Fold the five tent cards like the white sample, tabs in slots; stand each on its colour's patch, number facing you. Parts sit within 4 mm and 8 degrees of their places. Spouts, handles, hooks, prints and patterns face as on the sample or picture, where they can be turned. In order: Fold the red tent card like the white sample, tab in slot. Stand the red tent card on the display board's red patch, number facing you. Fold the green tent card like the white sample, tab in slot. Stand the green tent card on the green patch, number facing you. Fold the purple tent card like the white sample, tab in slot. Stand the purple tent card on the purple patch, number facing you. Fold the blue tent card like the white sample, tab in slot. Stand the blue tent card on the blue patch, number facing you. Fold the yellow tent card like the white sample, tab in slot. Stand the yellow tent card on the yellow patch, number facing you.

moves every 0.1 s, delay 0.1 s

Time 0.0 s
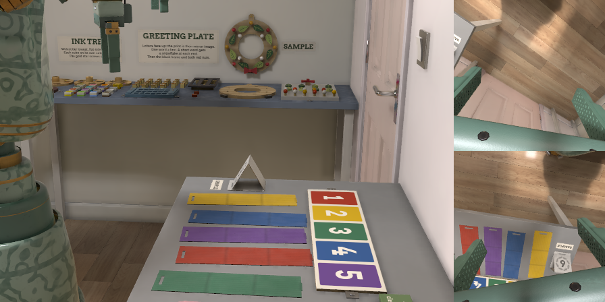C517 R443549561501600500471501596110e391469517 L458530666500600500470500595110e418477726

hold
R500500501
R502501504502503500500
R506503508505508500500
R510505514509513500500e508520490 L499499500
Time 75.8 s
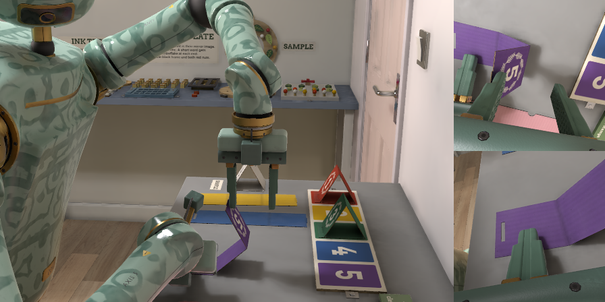C517 R485625491508556582600500491000e443605385 L510598495501600500600499491056e493518560

L464513503
L468521503
L475525502
L481527502
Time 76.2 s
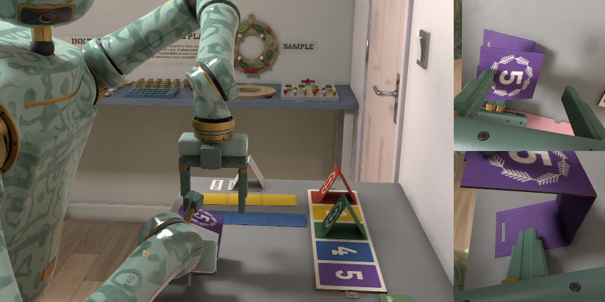C517 R485625491508556582600500491000e443605385 L496601496500600500600500491083e493517561

L486524501
L489521501
L495517501
L498515500500500500464
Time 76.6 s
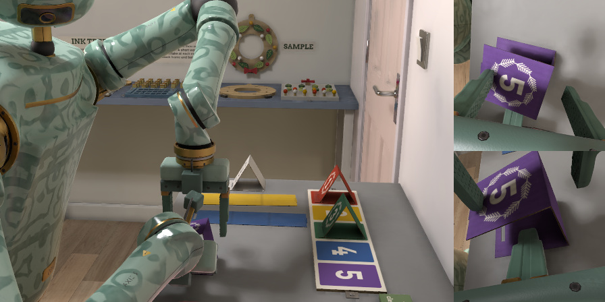C517 R485625491508556582600500491000e443605385 L487613497500600500600500491083e495521557

L500511500e508518502
L501508500e512528510
Le509522510
hold
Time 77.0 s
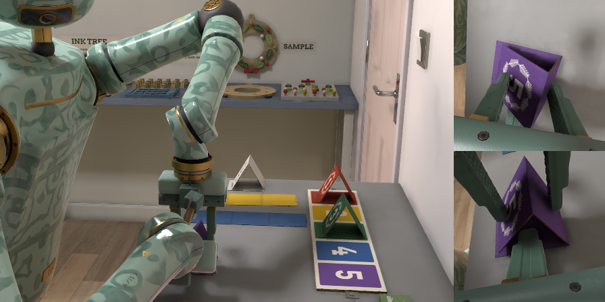C517 R485625491508556582600500490000e443605385 L487619497500600500600500491047e499529558

hold
hold
hold
hold
L499502500e501503500
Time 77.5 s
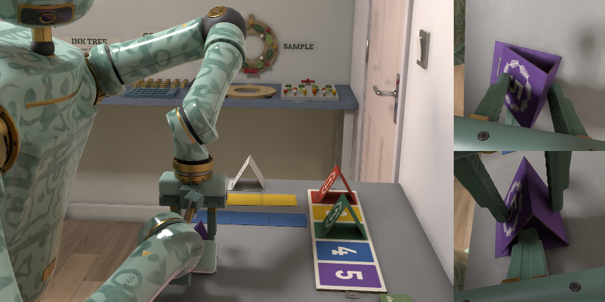C517 R485625491508556582600500491000e443605385 L487619497500600500600500491047e499531559

L498503500e503509502
L498503500e503510502
L499503500e502507501
L500503500e502506502
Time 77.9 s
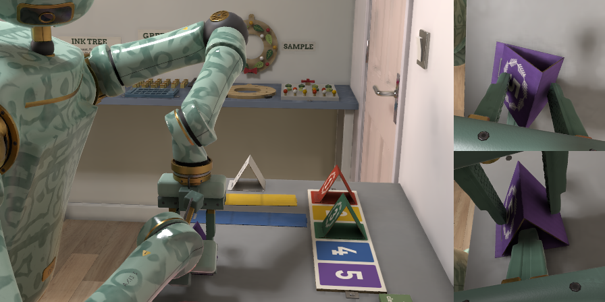C517 R485625491508556582600499491000e443605385 L486620497500600500600500491047e500534560

L500503500e502506502
hold
hold
L500501500500501499512
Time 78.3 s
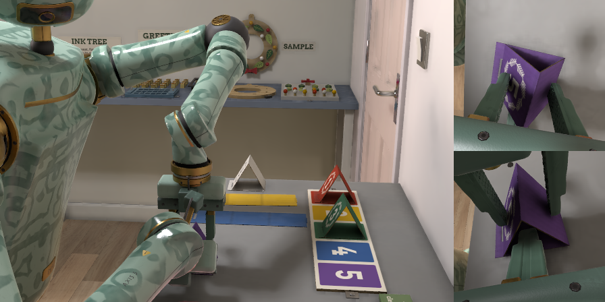C517 R485625491508556582600499491000e443605385 L486621497500600500600500491047e501536560

L500500500500501499540
R500503500 L500495500500502500536
R500501500 L501490500501506499500
R501498499 L502486501503515497500
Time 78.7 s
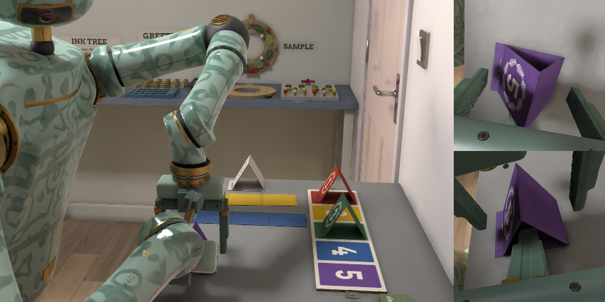C517 R485625491508556582600500491000e443605385 L486620497500600500599500489095e501535560

R501493495 L501485501504525495500
R499486486 L501488501506533493500
R497482476 L502492501507537492500
R497479469 L502496501507539492500
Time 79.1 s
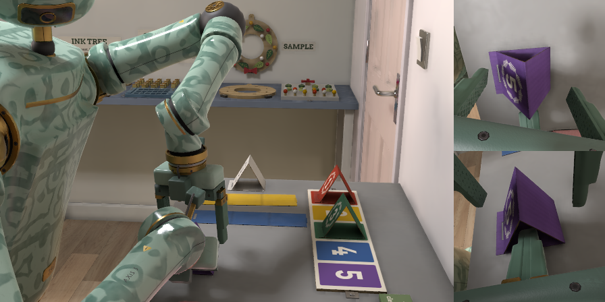C517 R486622488508557582600500490000e443602383 L487614497509600504589494455095e498528557

R497479469 L502498500507539492500e491481488
R498483475 L502499500507538492500
R498488483 L502501499507538492500
R499494492 L502505499506537492500
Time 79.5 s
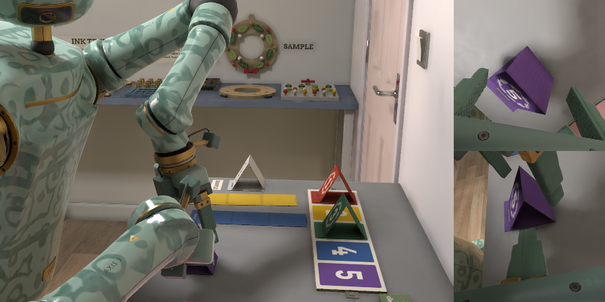C517 R485614476508557581600500490000e436593374 L488613497522597505553492415095e494520551

L501508499506535493500
R500500500 L501509499505526495500
L500508499503516497500e497497492
L499505499501508498500e499498496
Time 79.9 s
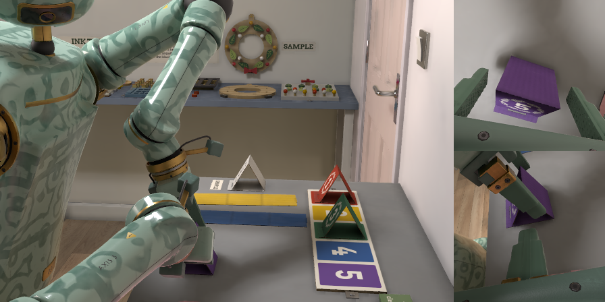C517 R484612473508557582600500490000e435591372 L489616497535594498497499400095e492518547

Le500501498
hold
hold
L500499500500500500470
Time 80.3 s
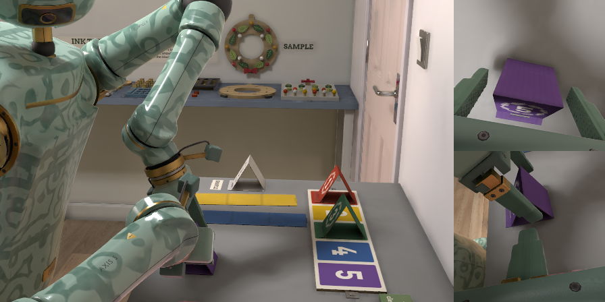C517 R484612473508557582600500490000e435591372 L489618497536593497490500401095e492517546

hold
hold
hold
hold
L501497500
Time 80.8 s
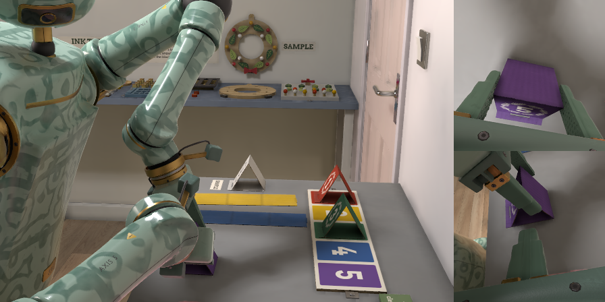C517 R484612473508557582600500490000e435591372 L489617496536593497490500401069e491517546

L504494500
L511491499
L519490498
L529490496500499500500
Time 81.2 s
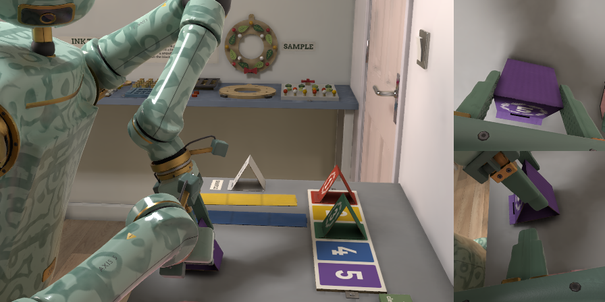C517 R484612473508557582600500490000e435591372 L493615496536593497490500401069e491516548

L537491494
L544494492e504504508
L549496491499500500500e505508503
L551497491e506511499
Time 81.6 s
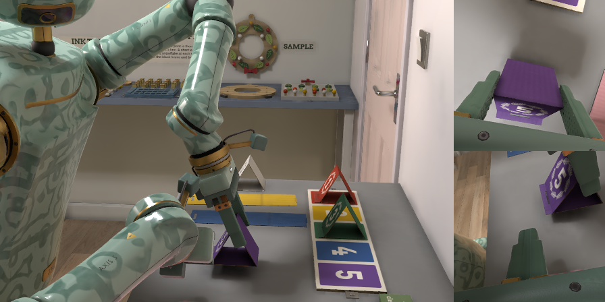C517 R484612473508557582600500490000e435591372 L510612493536593497491500400069e492517552

L551498491
L550499491
L550499491500499500500
L547502492
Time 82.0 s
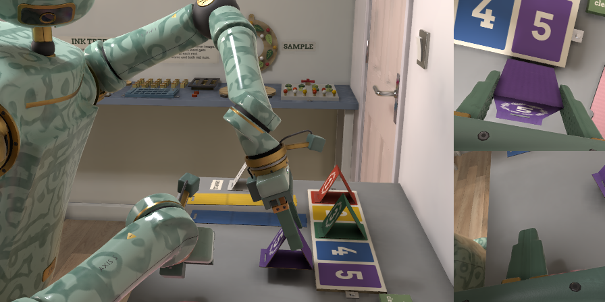C517 R484612473508557582600500490000e435591372 L533611489535594497491500400069e496523551

L544504493
L537505494
L528506496
L519505497
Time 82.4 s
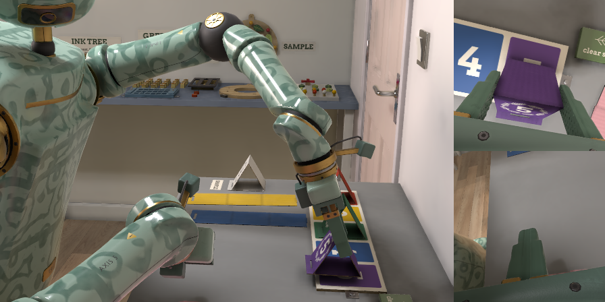C517 R484612473508557582600500490000e435591372 L552613486535594497492500400069e499533546

L511504498
L504502499
hold
hold
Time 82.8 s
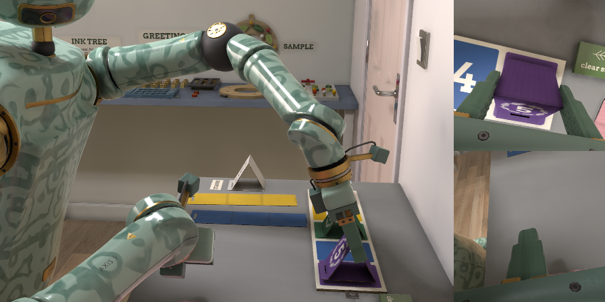C517 R484612473508557582600500490000e435591372 L556615486535593497491500400069e499537543

L500501499
L501502498500501500500
L501503499
L500503500
hold
